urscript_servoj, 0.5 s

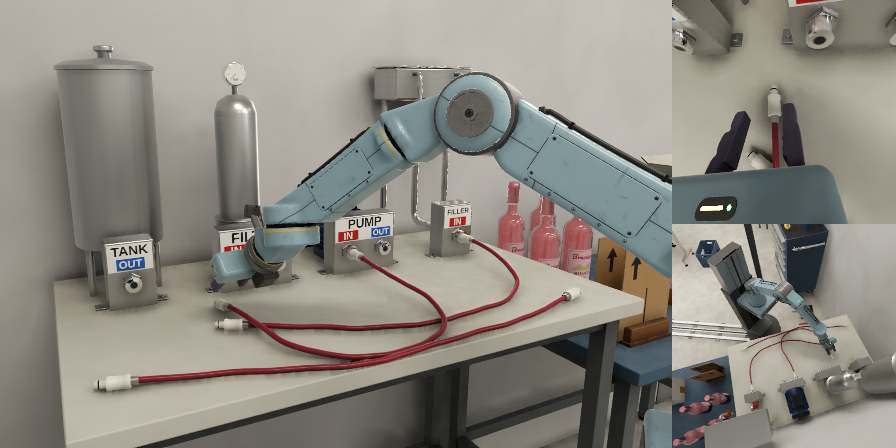R joints 8 55 8 74 -87 20 -93, 826 -95 60, 71 -26 -65, -39 -92 -5, 40. Torso joints 499. Base. Camera 251 692 392, 43 -87 -23, -90 -44 0
servoj([0.1474, 0.9530, 0.1423, 1.2913, -1.5236, 0.3412, -1.6257])
rq_move(113)
set_torso([0.499])
set_base([0.000, 0.000, 0.0000])

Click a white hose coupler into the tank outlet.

servoj([0.1315, 0.9765, 0.1411, 1.2634, -1.5288, 0.3473, -1.6889])
set_base([0.000, 0.000, 0.0003])
